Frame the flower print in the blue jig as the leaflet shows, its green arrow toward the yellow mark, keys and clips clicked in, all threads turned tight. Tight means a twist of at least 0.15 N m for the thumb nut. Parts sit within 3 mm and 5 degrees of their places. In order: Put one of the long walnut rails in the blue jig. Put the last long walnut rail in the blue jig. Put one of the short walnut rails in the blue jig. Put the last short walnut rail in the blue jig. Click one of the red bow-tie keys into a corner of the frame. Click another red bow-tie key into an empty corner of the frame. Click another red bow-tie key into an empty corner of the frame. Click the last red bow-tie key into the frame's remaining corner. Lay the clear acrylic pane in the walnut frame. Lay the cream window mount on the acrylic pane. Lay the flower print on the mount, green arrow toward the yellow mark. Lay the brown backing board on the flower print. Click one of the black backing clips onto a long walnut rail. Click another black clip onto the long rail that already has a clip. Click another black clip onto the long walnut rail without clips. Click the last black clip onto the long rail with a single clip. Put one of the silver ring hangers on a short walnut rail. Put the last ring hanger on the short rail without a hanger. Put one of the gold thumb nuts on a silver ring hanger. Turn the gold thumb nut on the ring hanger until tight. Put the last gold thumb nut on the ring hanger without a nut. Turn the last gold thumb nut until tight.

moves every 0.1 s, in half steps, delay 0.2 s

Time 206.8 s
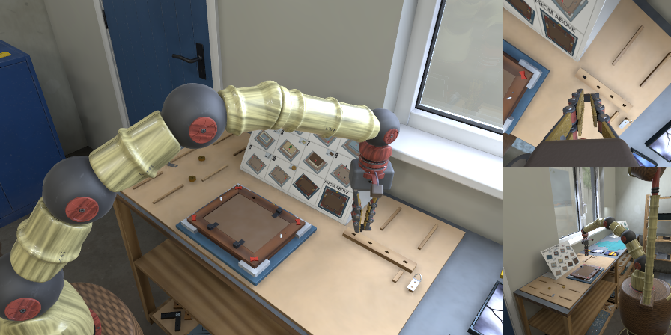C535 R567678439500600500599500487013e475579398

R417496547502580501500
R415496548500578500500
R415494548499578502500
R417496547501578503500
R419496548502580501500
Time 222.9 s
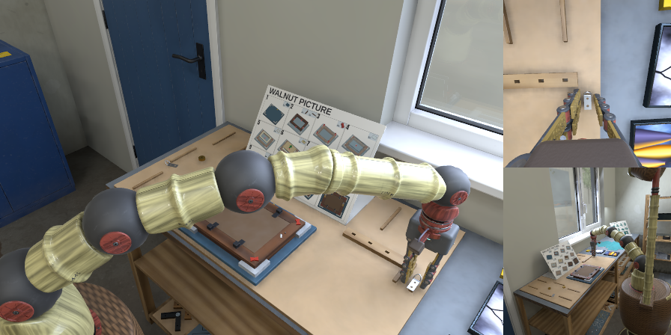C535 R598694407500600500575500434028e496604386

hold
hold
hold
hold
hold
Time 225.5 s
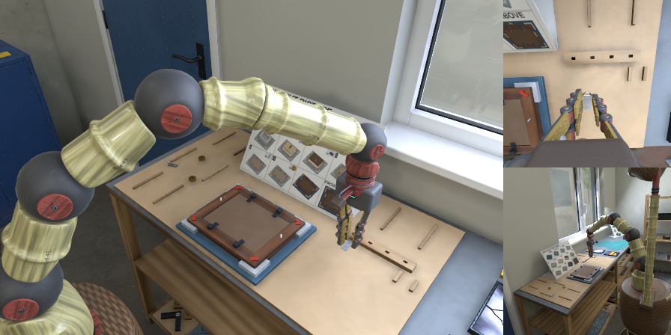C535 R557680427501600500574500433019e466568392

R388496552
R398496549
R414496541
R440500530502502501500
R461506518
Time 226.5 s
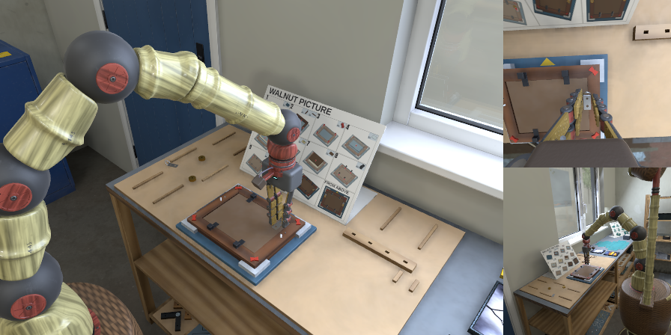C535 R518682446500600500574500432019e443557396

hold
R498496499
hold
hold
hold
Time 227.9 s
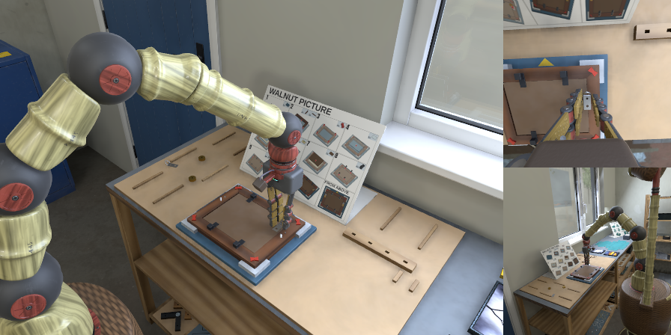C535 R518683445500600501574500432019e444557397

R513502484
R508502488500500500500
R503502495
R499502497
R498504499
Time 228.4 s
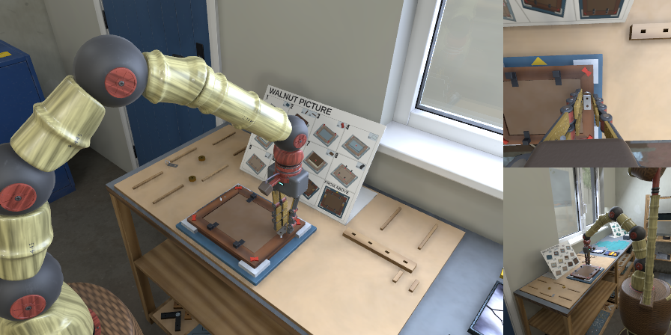C535 R521684443499600500575500434019e446558396

R498504499
R498502499
R496502498
R498502499
R500502500
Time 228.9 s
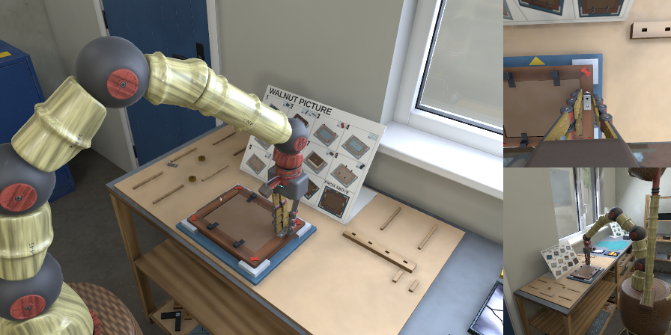C535 R521686443500600500575500434019e446559397

R500502500
R497502501
hold
R496500498
hold
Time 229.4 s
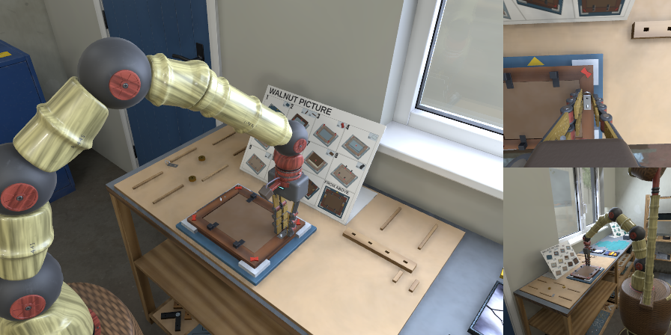C535 R521687443500600500575500434019e447559397

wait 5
R498496499500500500510
R498496499500500500508
hold
hold
hold
R498498499
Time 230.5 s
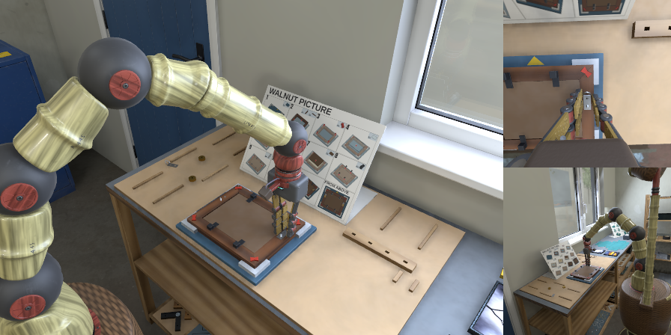C535 R521688443499600500575500434020e447559397

hold
hold
R494480504500498500500
R486452511500492500500
R466446532501480498500
R436468559501464498500
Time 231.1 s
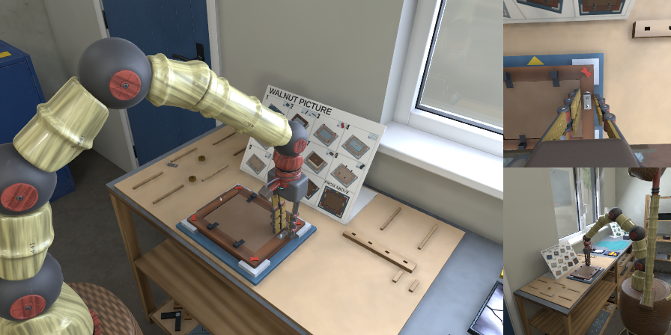C535 R521687443499600500575500434028e447559397

R413490581500452500500
R409498590499448502500
R410498588500448500500
R410496588502448501500
R409494586502446501500
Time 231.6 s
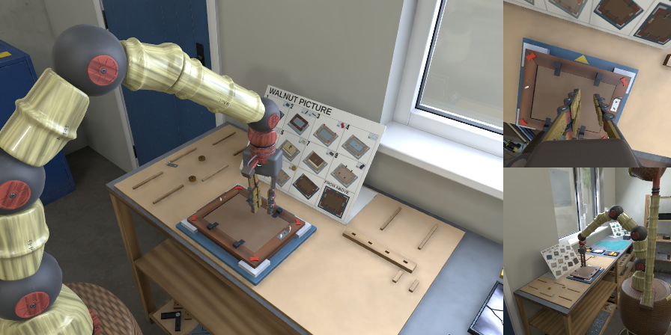C535 R504680459500600500593500462028e437555401

R409496586502446501500
R411498587502448501500
R411496587501448503500
R411496587501448503500
R411498587502448501500
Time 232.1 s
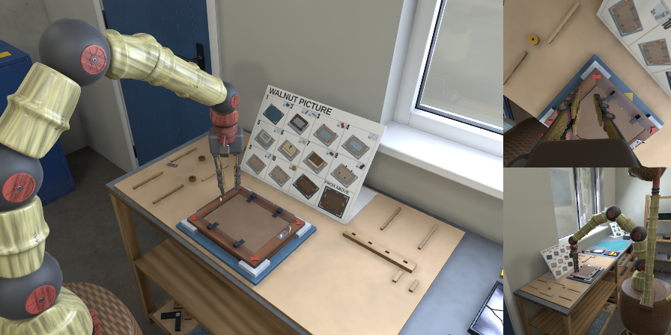C535 R480680483501600500599499511028e427555410

R411496587502446501500
R411496585502446501500
R412496588502448501500
R411498587501448503500
R411498587501448503500
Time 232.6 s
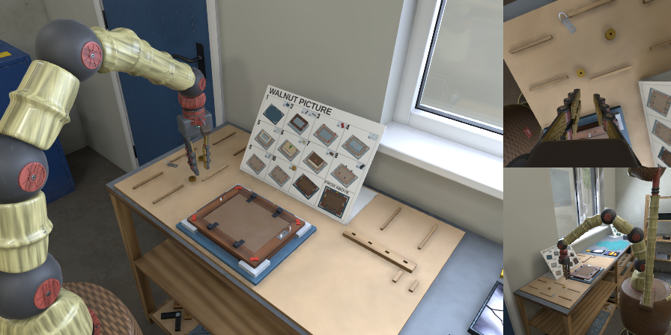C535 R456679507501600499583500556028e419559422

R411496585504448502500
R420498578504452502500
R431504564502460501500
R453514543502472501500
R477526519502486501500
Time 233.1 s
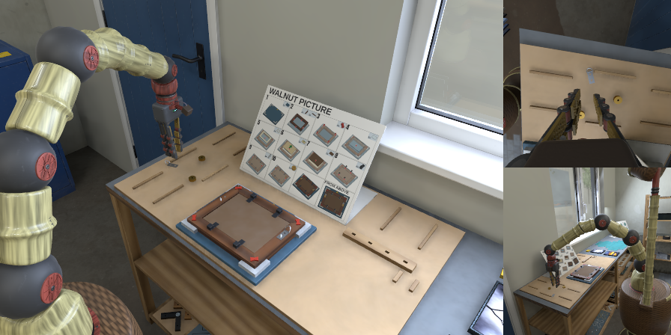C535 R432680530500600500547500588028e411566436

R494530504
R501522498
R501512498502500501500
R499506497
R499502497
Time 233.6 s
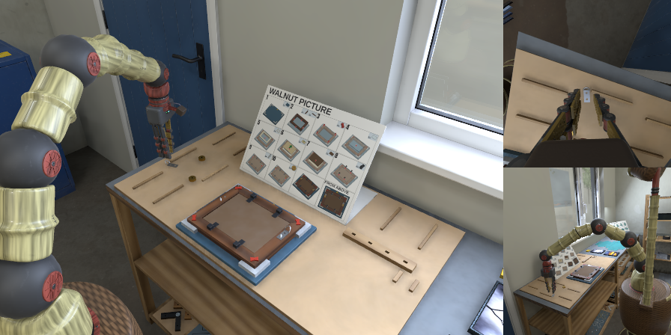C535 R426686537500600500535500594028e409572442

hold
hold
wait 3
R502496496
hold
R502496496
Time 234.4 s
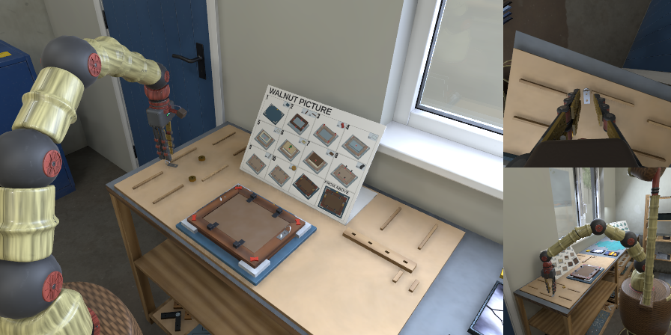C535 R426688537500600500535500594028e409572443

hold
hold
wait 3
R492498498500484500503
R483502498500468500500
R481506497500466500500
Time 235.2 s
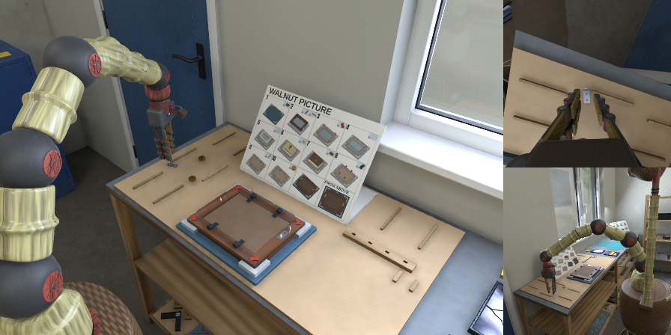C535 R426688537500600500534500594028e409572443

R487510498500474500500
R495512497499486502500
R499514497
R500514496
R499512493
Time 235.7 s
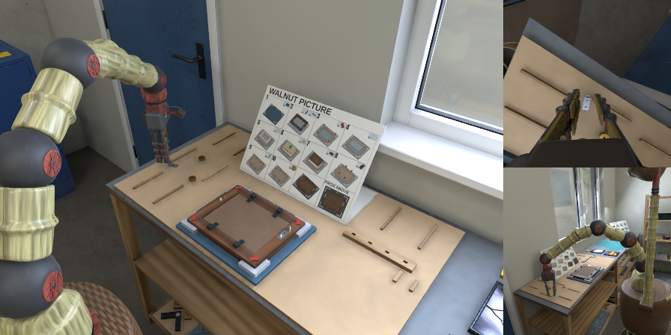C535 R422691537499600499512501599031e408573444

R498506486
R498500477
R497496476
R497494480
R499490493
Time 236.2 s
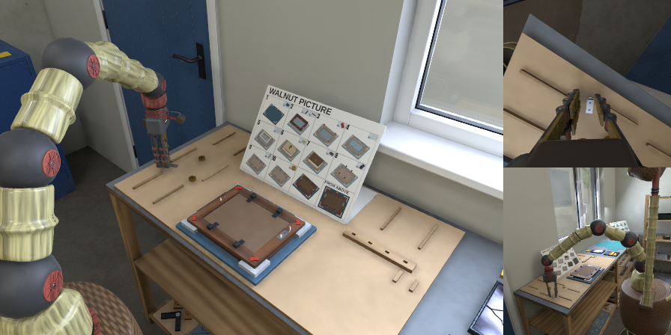C535 R422694534499600499512501599031e408573443

R502484501
R501474503
R502468501
R501474498
hold
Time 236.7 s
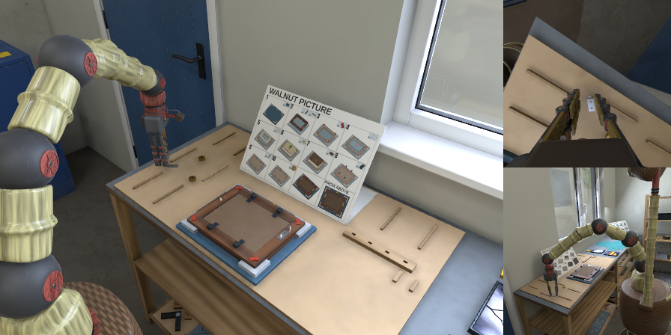C535 R422690533499600499512501599031e408571441

hold
hold
hold
R501464498503494499497
R503438499503486499500
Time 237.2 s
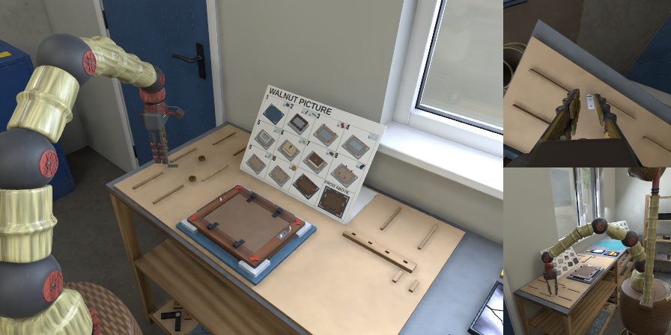C535 R422689533499600499512501599031e408570441

R504450502500474500500
R504492502498466499500
R503522504500474500500
R502532501500488500500
R502524496
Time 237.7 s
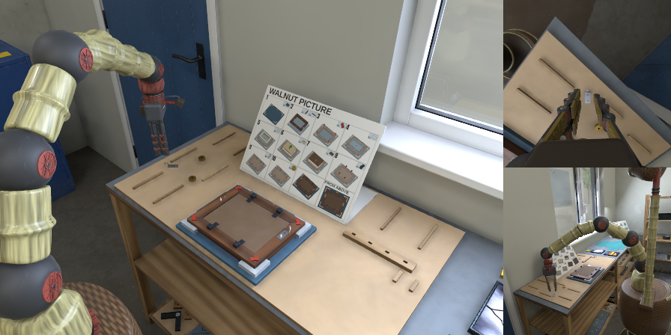C535 R423682534500600500492500600028e408568439

R500516496
R500508496
R499506497
hold
hold
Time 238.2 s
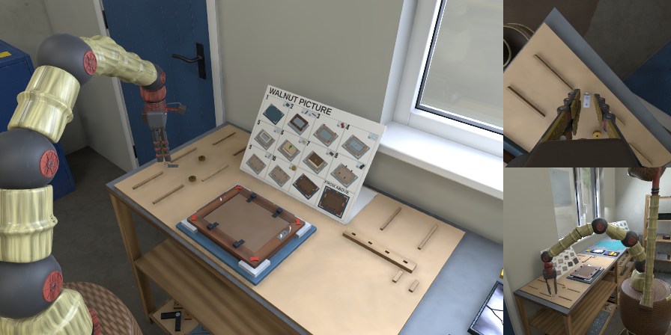C535 R423688534500600500490500599028e408570441

hold
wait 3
R502506496500508500500
R503516495502516501500
R503526495501516503500
R502524496500512500500
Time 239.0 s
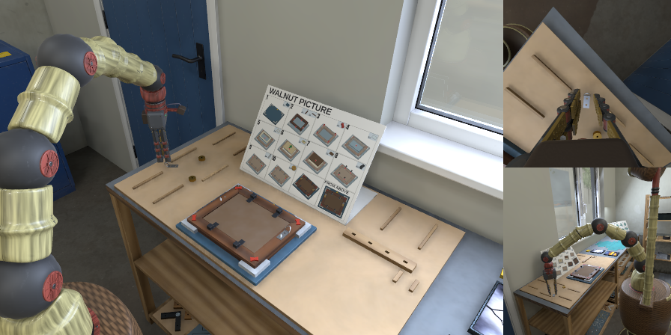C535 R423689534500600500492500600028e408571441

R502520496500508500500
R499512497
R500506496
R502506496
R501504498
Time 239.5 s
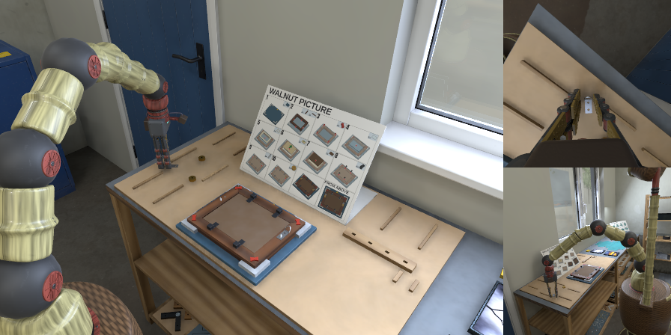C535 R423695534499600500502500600027e409573443

hold
R501498498500500500485
hold
hold
hold
hold
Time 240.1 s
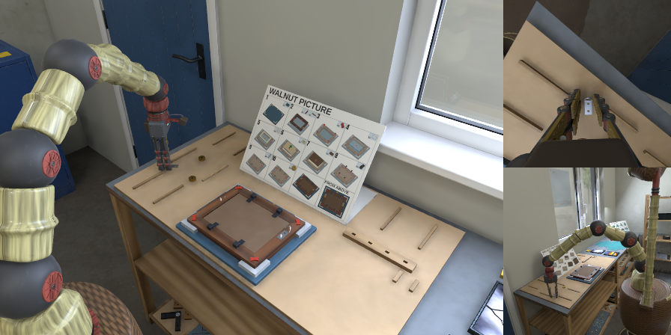C535 R423696534499600500502500600027e409574444

hold
hold
hold
hold
R499496497500500500490
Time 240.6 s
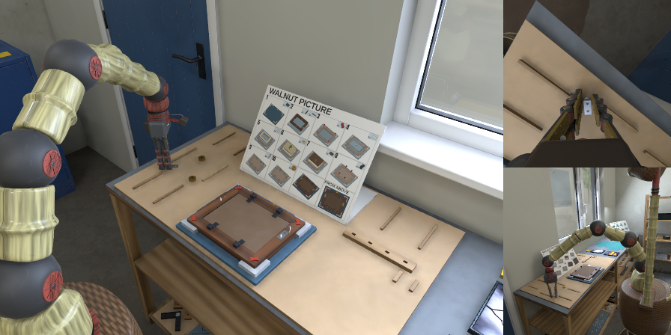C535 R423697534499600500502500600020e409574444

hold
hold
hold
hold
hold
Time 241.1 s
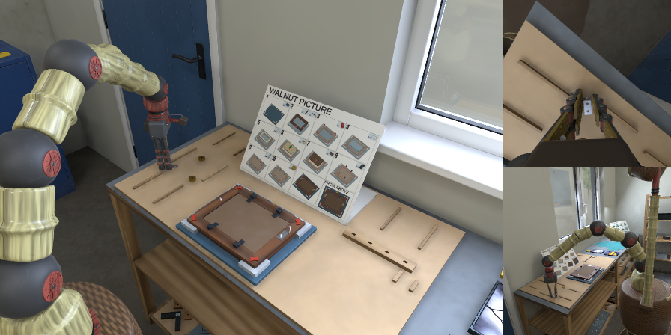C535 R423697534499600500502500600019e409574444

R502448496
R506404492500506500500
R520402479503524499500
R538440461500546500500
R554474451499564502500
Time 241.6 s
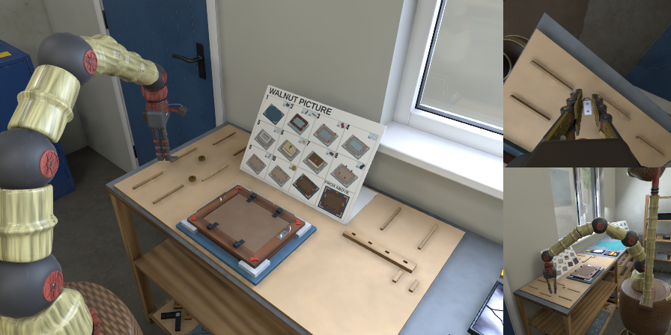C535 R424684533499600500506500600019e408570440

R564490445497574501500
R566498442498578499500
R565496439498578499500
R563496438500578500500
R565496439500578500500
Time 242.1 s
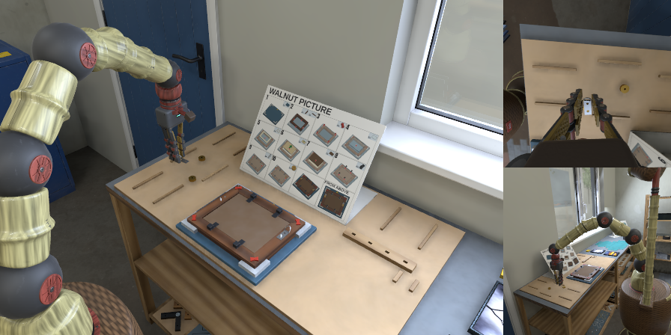C535 R440680520499600500564500577019e413562430

R565498439498578499500
R566496442498580499500
R566496442498580499500
R567496440500578500500
R565498439500578500500
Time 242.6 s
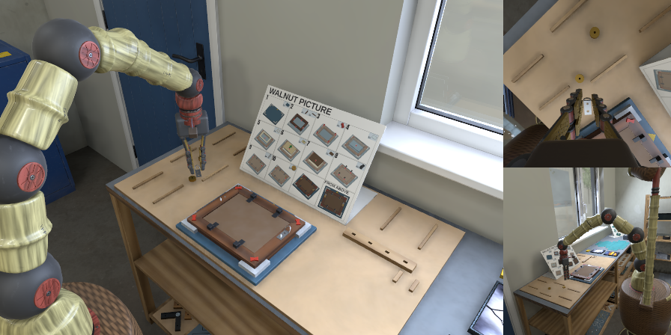C535 R457680504499600501599501514019e419558421

R564496441498578499500
R557498446498570499500
R548498455498560499500
R535500466498544499500
R523506478500528500500
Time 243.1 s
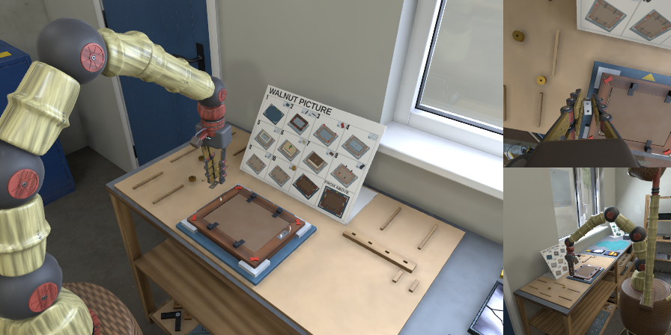C535 R474680489499600501585501448019e425556413

R511510488500512500500
R504512493
R499510497
R499506497501500498500
hold
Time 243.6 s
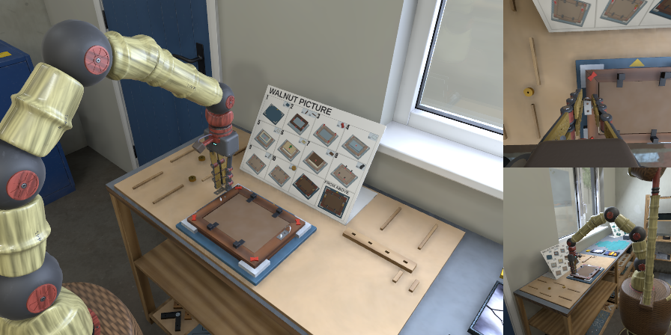C535 R478683485500600500575500433019e428556412

hold
hold
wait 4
R506496492499504502500
R513498489499506502500
R513500489
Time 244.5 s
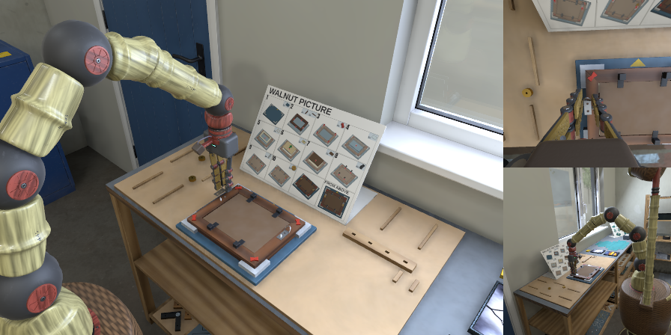C535 R478684485500600500575500433019e428557412

R509500491
R504500493
R502502496
R499504497
R499504497
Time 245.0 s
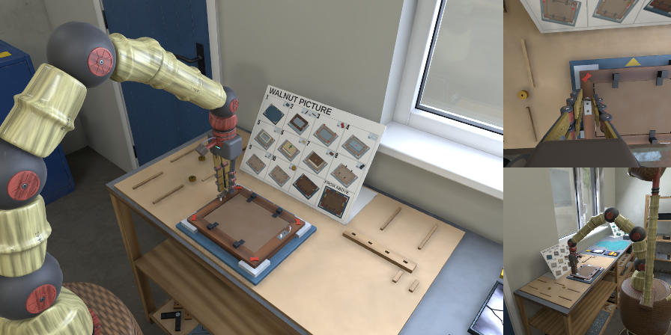C535 R480684484499600500573500431019e429557412

R499504497
R500502496
R500502496
R502502496
R500502500
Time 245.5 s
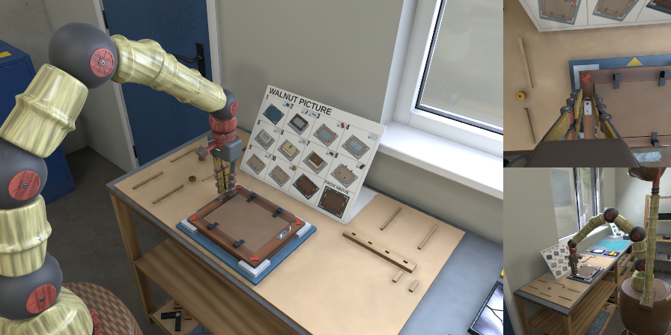C535 R480686484500600500573500431019e430558412

R500502500
R499502497
hold
hold
R501498498
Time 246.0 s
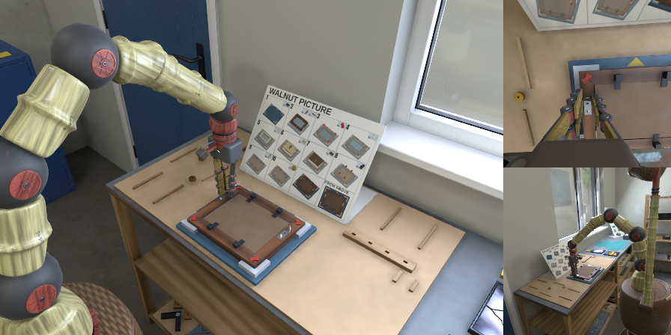C535 R481687484500600500573500431019e430558413

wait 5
R499496497500500500510
R499496497500500500508
hold
hold
hold
hold
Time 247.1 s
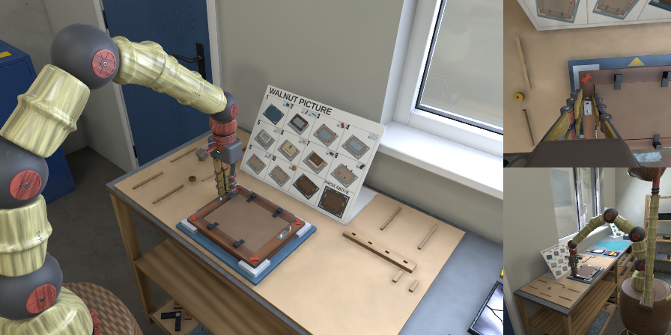C535 R480688484500600500573500431019e430558413

hold
hold
R499488497
R499472497
R489462508500488500509
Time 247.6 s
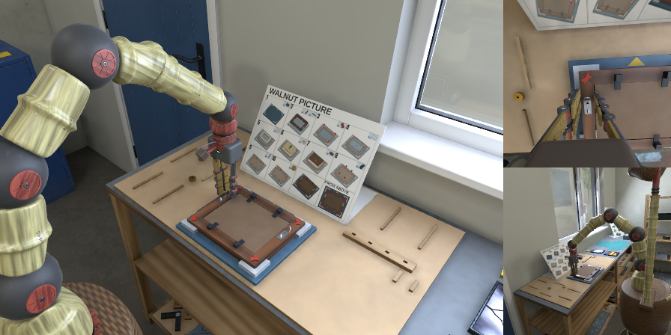C535 R480688484500600500573500431027e430558413

R471460526500466500500
R453470543500446500500
R440484555500432500500
R433496560500426500500
R433498560500426500500
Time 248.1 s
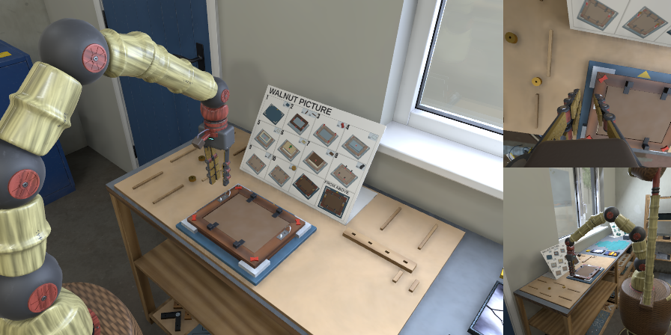C535 R473680490500600500589500455028e426556413

R432498557502426501500
R434494558502424501500
R439498554501430503500
R449502546502442501500
R464512531502458501500
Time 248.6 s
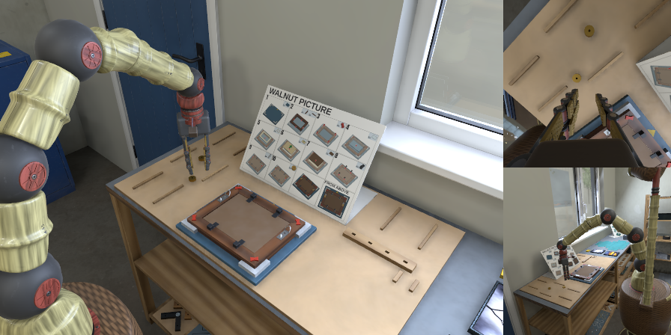C535 R455680507500600499597500524036e420559422

R481522515502478501500
R495526502
R499522497
R501512498502500501500
R499506497
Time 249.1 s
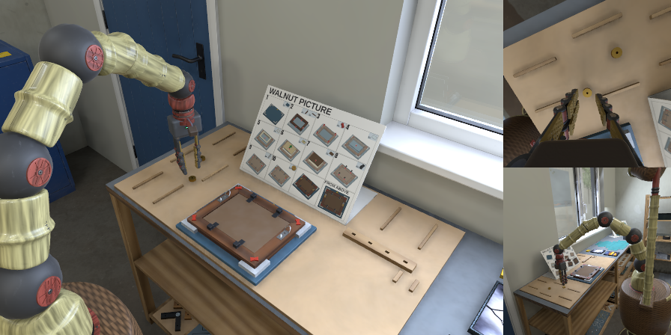C535 R448685513500600499588500548036e418562428

R499502497500500500500
hold
hold
hold
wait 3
R502502496500492500500
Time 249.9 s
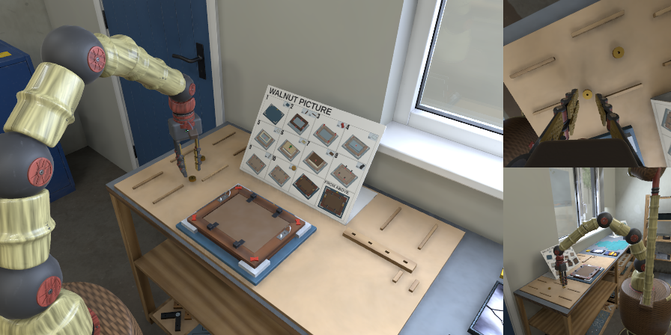C535 R448687513500600500588501548036e418563428

R502506496500482500500
R502512496502474501500
R502516496502472501500
R500520496500480500500
R500518496
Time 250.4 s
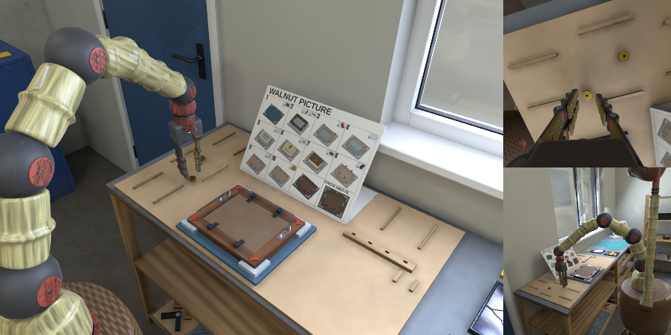C535 R449690513499600500580501560036e419564429

R499512497501498498500
R501506498501498498482
R501502498
R501502498
hold
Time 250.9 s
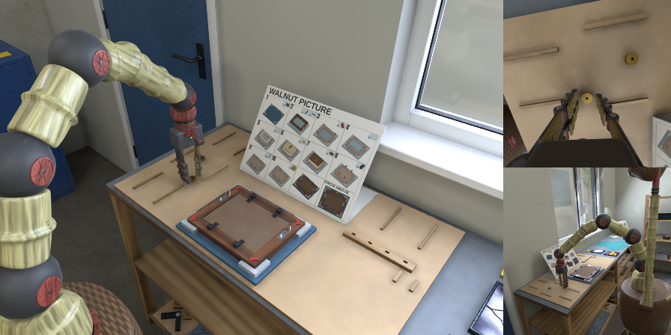C535 R449694513500600500576500565036e419566431

hold
hold
hold
hold
R499496497502500501492
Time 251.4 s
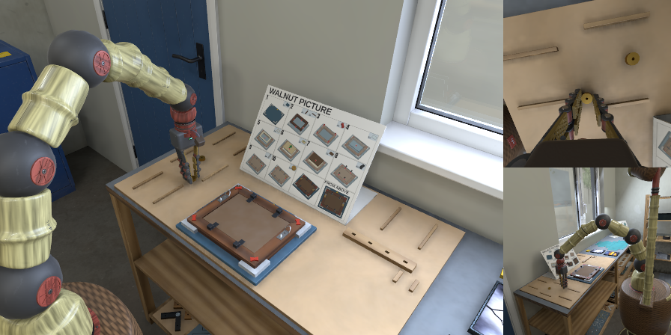C535 R449695513500600500576500565023e419566431

hold
hold
R502496496500500500504
R501492498
R501470498
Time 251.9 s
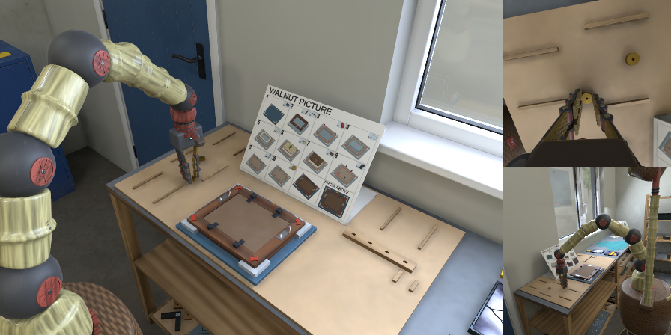C535 R449695513500600500576500565022e419566431

R500446496
R506426488500490500500
R514422478500478500500
R529446461500456500500
R539476446498436499500
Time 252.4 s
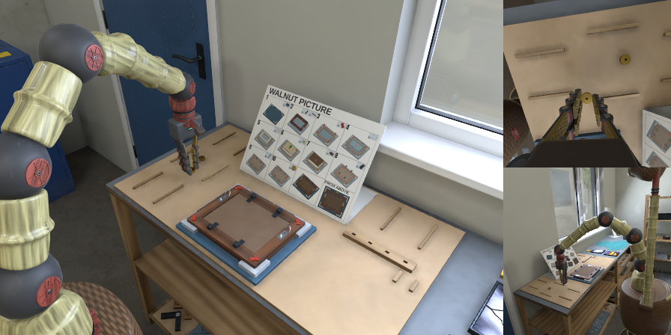C535 R450683512500600501572500569022e418562427

R545496438497428501500
R546496436500424500500
R547496434500424500500
R545496433498424499500
R546498436499422497500
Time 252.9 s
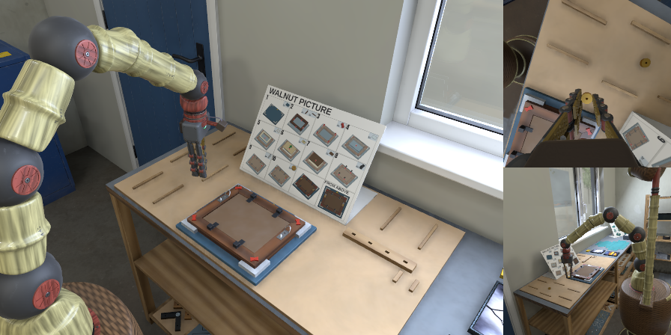C535 R461679497499600501520500598022e420556417

R545498438501424498500
R541496442500432500500
R535496450498442499500
R525500464498456499500
R517504475498470499500
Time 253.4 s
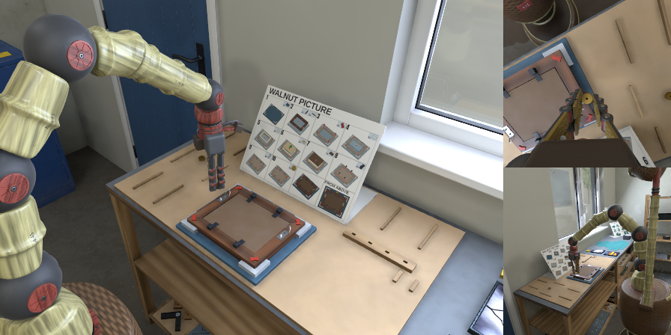C535 R472679482499600501455499589022e423553408

R509508487500484500500
R503510495
R500510496
R499506497
hold
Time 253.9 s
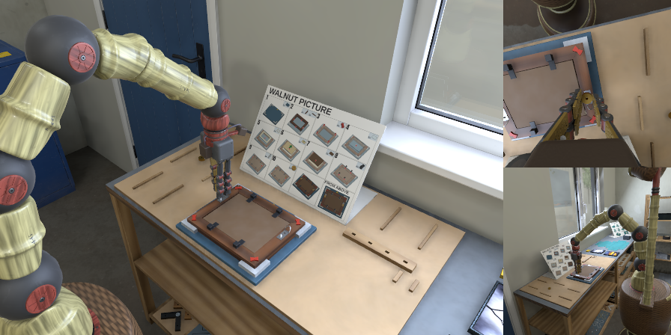C535 R476681477499600500438500579022e425553406

hold
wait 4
R501500498
R500502500
R500504500
R501504498
